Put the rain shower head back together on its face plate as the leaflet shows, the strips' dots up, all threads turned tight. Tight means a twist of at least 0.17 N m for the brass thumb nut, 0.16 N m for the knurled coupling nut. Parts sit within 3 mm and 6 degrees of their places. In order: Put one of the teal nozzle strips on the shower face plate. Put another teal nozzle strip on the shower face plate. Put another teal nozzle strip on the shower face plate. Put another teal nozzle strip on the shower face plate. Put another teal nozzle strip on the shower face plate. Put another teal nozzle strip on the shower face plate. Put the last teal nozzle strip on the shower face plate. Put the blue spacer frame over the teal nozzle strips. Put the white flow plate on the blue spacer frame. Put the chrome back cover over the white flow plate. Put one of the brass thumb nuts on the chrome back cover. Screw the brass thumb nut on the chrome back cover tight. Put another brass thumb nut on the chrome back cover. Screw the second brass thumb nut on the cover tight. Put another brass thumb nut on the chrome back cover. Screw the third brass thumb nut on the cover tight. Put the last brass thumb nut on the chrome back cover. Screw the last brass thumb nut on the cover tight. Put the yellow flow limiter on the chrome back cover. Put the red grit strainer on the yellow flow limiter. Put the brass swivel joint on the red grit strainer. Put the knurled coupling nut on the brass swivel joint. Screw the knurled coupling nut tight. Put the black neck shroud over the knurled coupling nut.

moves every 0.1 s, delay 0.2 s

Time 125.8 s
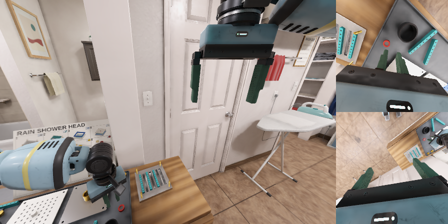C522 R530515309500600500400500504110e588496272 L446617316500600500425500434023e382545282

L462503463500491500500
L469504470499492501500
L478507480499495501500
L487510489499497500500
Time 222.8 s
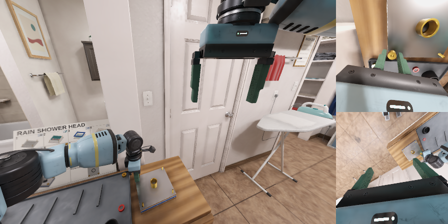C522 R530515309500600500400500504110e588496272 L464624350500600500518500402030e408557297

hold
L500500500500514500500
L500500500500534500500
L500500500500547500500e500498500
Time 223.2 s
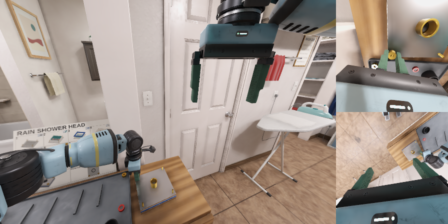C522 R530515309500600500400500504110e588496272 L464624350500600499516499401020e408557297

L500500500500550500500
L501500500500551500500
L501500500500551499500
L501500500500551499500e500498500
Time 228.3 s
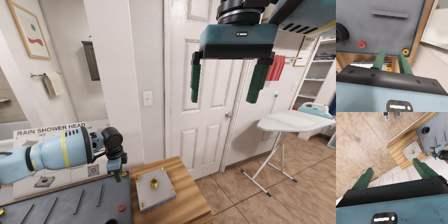C522 R530515309500600500400500504110e588496272 L441617344500600500479500598036e389554288

L437499483500496500500e467499464
L437500483499495500500e471500464
L437498483500495500500e475499465
L437500482500495501500e478500465
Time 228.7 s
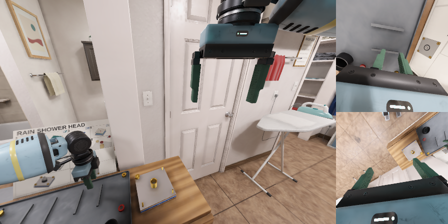C522 R530515309500600500400500504110e587496272 L417616338500600500473500596036e372553272

L437500483500495501500e482500467
L437500483500495500500e485500469
L437500482500495500500e488500473
L437500482500496500500
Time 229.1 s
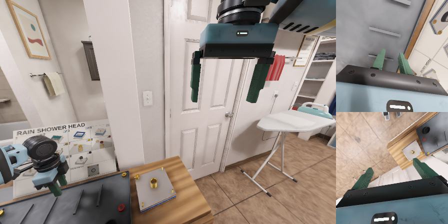C522 R530515309500600500400500504110e588496272 L386616330500600500465500594036e362553256

L437499483500496500500
L437499483499495501500
L438499483500495501500
L443500484500496501500
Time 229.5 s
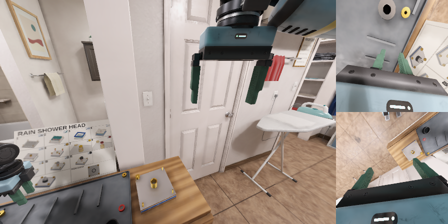C522 R530516309500600500400500504110e588497273 L362617324501600500460500592036e358553246

L451500486500496501500
L465501491
L476503494500498500500
L487504497
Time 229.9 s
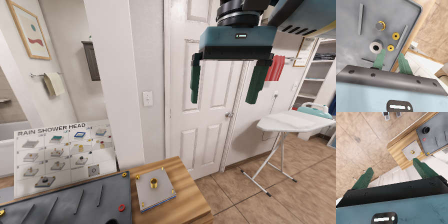C522 R530516309500600500400500504110e588497272 L336617317500600500454500589036e357554243

L494504499
L498503500500500501500
hold
hold
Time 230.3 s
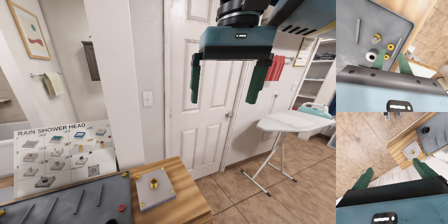C522 R530516309500600500400500504110e588497272 L327618314501600500451500587036e357554244

hold
L501507499
L501514498
L501519497
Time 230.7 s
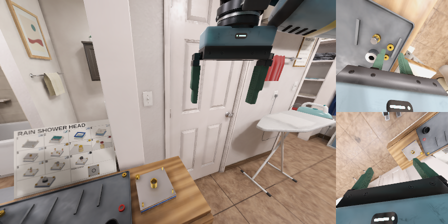C522 R530516309500600500400500504110e588497272 L327619314500600500451500587036e357554244

L501520497
L501516498
L501512499
L500509500
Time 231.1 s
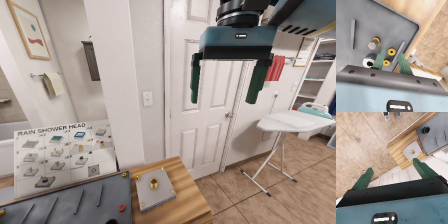C522 R530516309500600500400500504110e588497272 L327627313500600500451500587036e357556243

L500508500
L500505501
hold
hold
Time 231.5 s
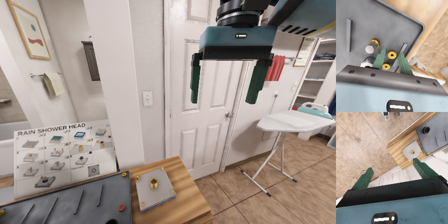C522 R530516309500600500400500504110e588497272 L327631313500600500451500587036e357557244

L500502500499500500464
hold
hold
hold
L501502500500500500500
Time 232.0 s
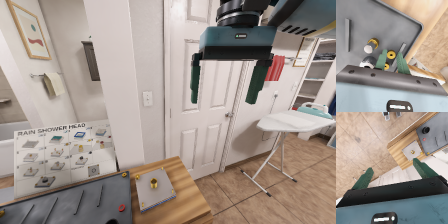C522 R530516309500600500400500504110e588497272 L327630313500600500451500587021e357557244

hold
hold
L500492500
L501481500
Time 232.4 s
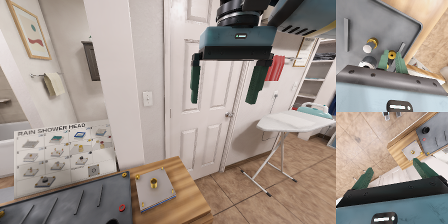C522 R530516309500600500400500504110e588497273 L327631313500600500451500587020e357557244

L505466501
L512459501500497500500
L531469504500489500500
L551485507500481500500
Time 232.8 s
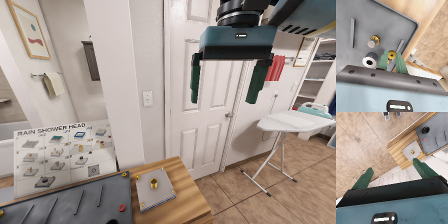C522 R530516309500600500400500504110e588497272 L328625313500600500451500587020e357555242

L561496508500478499500
L563499508500478499500
L563501507500478499500
L564501507500478499500
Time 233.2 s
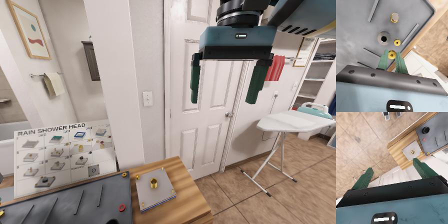C522 R530516309500600500400500504110e588497272 L347614315499600500432499573020e356554238

L564500508500479499500e504499516
L564500508500479499500
L563500508500478499500
L563501507499478499500
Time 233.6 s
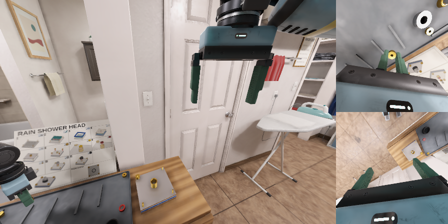C522 R530516309500600500400500504110e588497272 L371614318499600500414499551020e357554243

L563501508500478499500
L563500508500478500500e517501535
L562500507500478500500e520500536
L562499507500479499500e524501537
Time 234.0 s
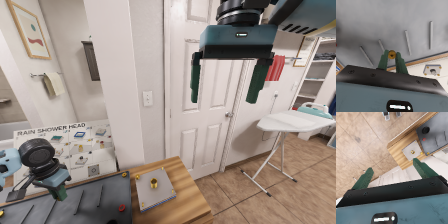C522 R530515309500600500400500504110e588496272 L402613321500600500401500517020e362555255

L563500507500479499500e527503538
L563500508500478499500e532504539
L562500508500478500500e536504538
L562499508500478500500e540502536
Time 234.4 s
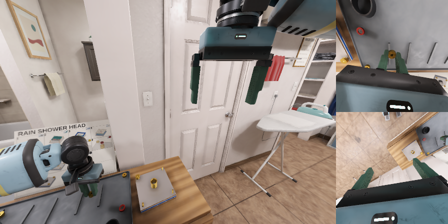C522 R530516309500600500400500504110e588497272 L429614324500600500401500485020e372556272

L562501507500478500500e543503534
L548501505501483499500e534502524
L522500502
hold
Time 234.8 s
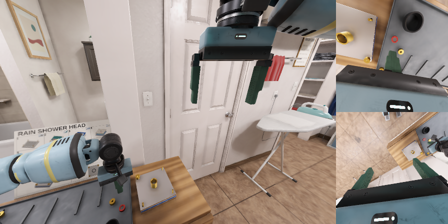C522 R530516309500600500400500504110e588497273 L453614327500600499410499457000e390557288

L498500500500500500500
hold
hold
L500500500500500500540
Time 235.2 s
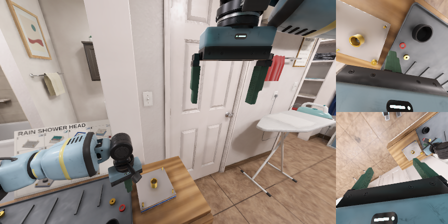C522 R530516309500600500400500504110e588497273 L462614328500600500415500448000e394557291

L500500500500500500540
L500500500500500500540
L500500500500500500540
hold
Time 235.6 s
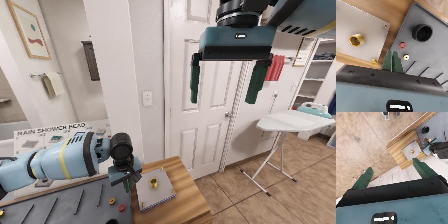C522 R530516309500600500400500504110e588497272 L462614328500600500415500447012e394557291

hold
hold
hold
L492503500500499500485
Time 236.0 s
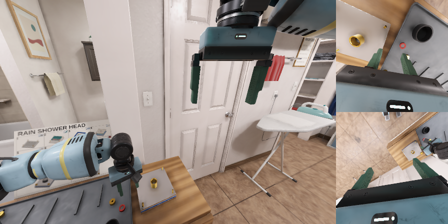C522 R530516309500600500400500504110e588497272 L462614328500600500415500447052e394557291

L483506499
L473509499500498500500
L466512499500497500500
L464513498500497500500
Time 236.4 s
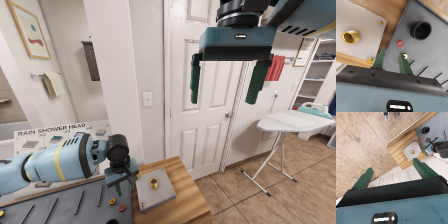C522 R530516309500600500400500504110e588497272 L458615328500600500415500447037e391558289

L468512498500498500500
L477510499500498500500
L486508499500498500500
L492507500
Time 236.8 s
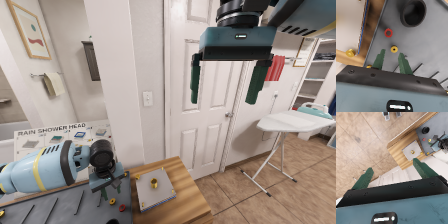C522 R530516309500600500400500504110e588497272 L444620327500600500418500443037e382560281

L497505500
hold
hold
L500500500
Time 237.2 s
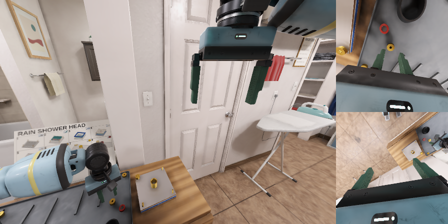C522 R530516309500600500400500504110e588497272 L440623327500600500419500442037e379561279

hold
L500501500
L504506499e502499502
L507512498500500501500
L506513498
L504512499
L501510499
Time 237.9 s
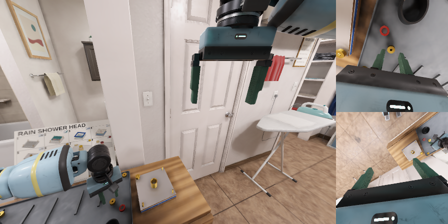C522 R530516309500600500400500504110e588497273 L441626327500600500419500442037e380562280

L500509500
L500506500
hold
hold
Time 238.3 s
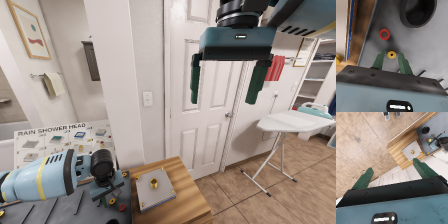C522 R530516309500600500400500504110e588497273 L442630326499600500419499442037e381564280

L500500500500500500463
hold
hold
hold
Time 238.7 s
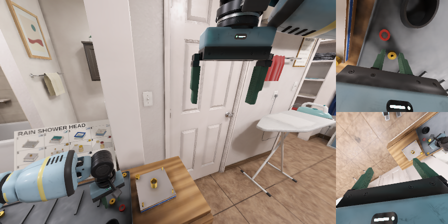C522 R530516309500600500400500504110e588497273 L442631326499600500419499442029e381564280

hold
hold
L500490500
L501478500
L505465501501499500500
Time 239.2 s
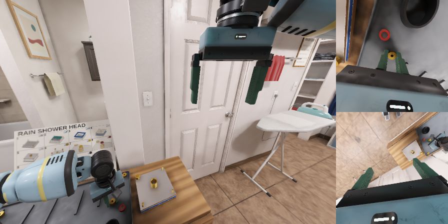C522 R530516309500600500400500504110e588497272 L442631326499600500419499442022e381564280

L513460501500498500500
L530471504500494500500e519487518
L546487506500490500500e532493526
L553497506500488500500e539499528
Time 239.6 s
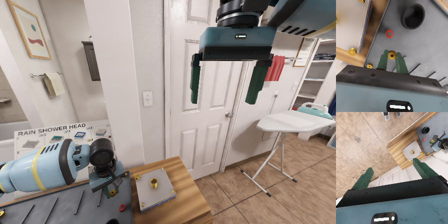C522 R530516309500600500400500504110e588497273 L446616327500600500420500440022e382559282

L555498506500488499500e542502525
L554500505500489499500e544503523
L554499506501489500500e546501520
L554500506501489500500e546502517
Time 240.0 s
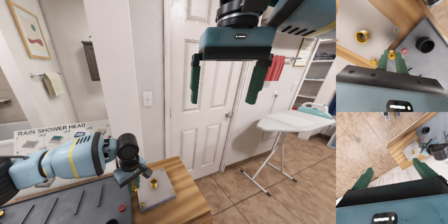C522 R530516309500600500400500504110e588497272 L466615329499600500430499428022e398558293

L554499507501489499500e548501514
L551500505500490499500e547501511
L545500505501491500500e543500507
L534502504501493500500
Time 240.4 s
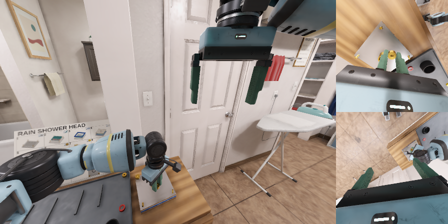C522 R530516309500600500400500504110e588497272 L492614331500600500445500416022e419559300

L523503502500495499500
L513504501500497499500
L505504501
hold
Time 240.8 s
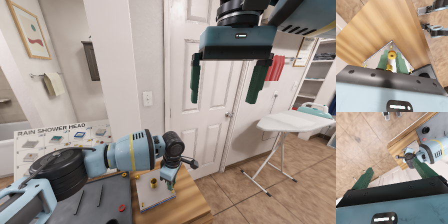C522 R530516309500600500400500504110e588497272 L506615333500600500453500412022e434559302

L500501500
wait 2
L500501500500499500500
L500503500
L499505500
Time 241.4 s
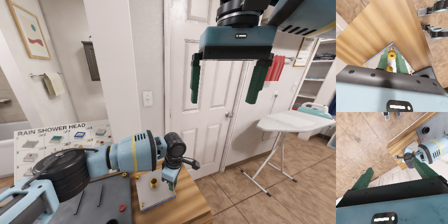C522 R530516309500600500400500504110e588497272 L507616333500600500454500411022e435560302

L499506500
L500506500
L500506500
L500505500
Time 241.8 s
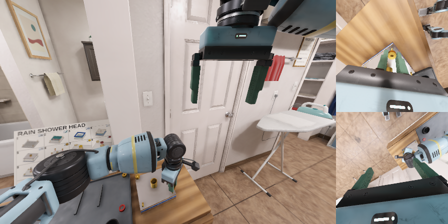C522 R530516309500600500400500504110e588497272 L507618333500600500455500411022e435561302

L500505500
L500505500
L500506500
L500506500
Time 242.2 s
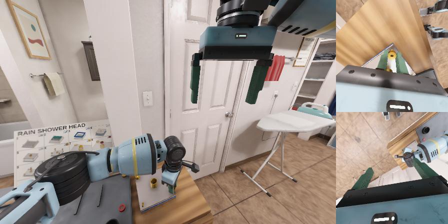C522 R530516309500600500400500504110e588497272 L507620333500600500455500411022e435562302

L500506500
L500505500
L500504500
L500502500
